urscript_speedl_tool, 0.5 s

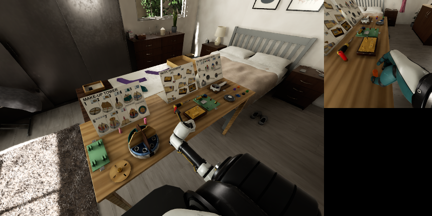R 156 651 520, -22 82 53, 92 0 39, 26, tips 15 18 125, 15 75 125, 6 43 74, -10 41 66, -21 39 60. Base. Head -34 43. Camera 741, 0 68 73, 100 0 0

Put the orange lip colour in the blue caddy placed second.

speedl(in_tool([-0.017, 0.006, 0.038, 0.00, 0.00, 0.00]), a=5)
rq_move(186)
set_thumb([0.000, 0.000, 0.000])
set_index([0.000, 0.000, 0.000])
set_middle([0.000, 0.000, 0.000])
set_ring([0.000, 0.000, 0.000])
set_little([0.000, 0.000, 0.000])
set_base([0.000, 0.000, 0.000])
set_head([0.00, 0.00])
